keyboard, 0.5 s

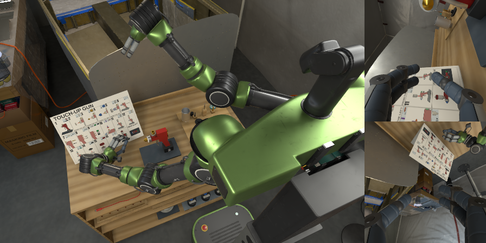R -209 536 780, -52 83 20, -28 6 -96, 46, tips 0 -32 146, 12 31 147, -12 31 147. L -323 1043 683, 52 5 86, 14 98 -15, 20, tips 0 19 145, 12 -18 147, -12 -18 146. Base. Camera 2066, -1 79 61, 100 1 0

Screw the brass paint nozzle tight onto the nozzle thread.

R> x1 L> d37 r16 s24 i18 e23 j13 x1
